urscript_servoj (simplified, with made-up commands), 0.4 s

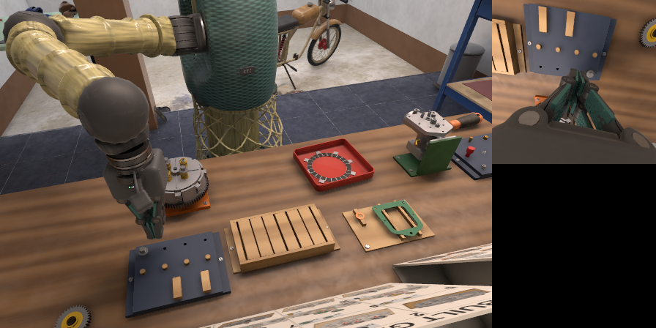R joints 115 45 68 76 -73 -91 -140, 872 -377 92, 0 0 -100, -22 -97 0, 1. Torso joints 456. Base. Camera 1266 -307 529, -73 19 -65, 29 96 -4
servoj([2.0040, 0.7901, 1.1912, 1.3241, -1.2657, -1.5820, -2.4385])
rq_move(254)
set_torso([0.456])
set_base([0.000, 0.000, 0.0000])

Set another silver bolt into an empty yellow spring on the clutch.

servoj([2.0898, 0.8666, 1.2036, 1.4970, -1.2452, -1.6346, -2.4575])
rq_move(255)
set_base([0.000, 0.000, 0.0003])
